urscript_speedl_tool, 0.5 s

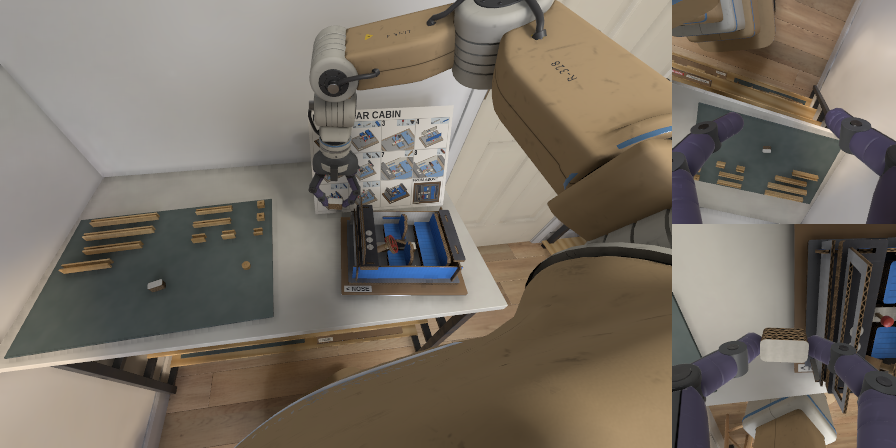R -1 461 432, 0 100 1, 100 0 -7, 29, tips 0 -23 146, 0 23 147. L -339 148 -92, -1 100 0, -87 -1 -48, 60, tips 0 39 146, 0 -38 146. Base. Head -31 52. Camera 651, 0 78 62, 100 0 0

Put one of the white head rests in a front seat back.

speedl(in_tool([0.039, 0.182, 0.017, -0.01, 0.00, 1.49]), a=5) # right
rq_move(226) # right
set_thumb([0.000, 0.000, 0.000]) # right
set_index([0.000, 0.000, 0.000]) # right
speedl(in_tool([0.000, -0.001, 0.000, 0.00, 0.00, 0.00]), a=5) # left
rq_move(133) # left
set_thumb([0.000, 0.000, 0.000]) # left
set_index([0.000, 0.000, 0.000]) # left
set_base([0.000, 0.000, 0.000])
set_head([0.00, 0.00])
